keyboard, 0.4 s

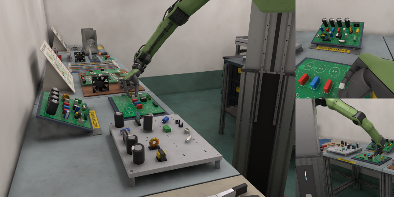R -82 411 1245, 21 82 -53, -95 5 -30, 6, tips 16 33 124, 16 62 125, 7 45 62, -10 43 55. Base. Camera 414, -1 33 94, 100 2 0

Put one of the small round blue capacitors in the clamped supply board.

> r20 k5 q1 l2 z2 thumb 0 -1 0 index 0 1 0 middle 0 -1 6 ring 0 -3 6
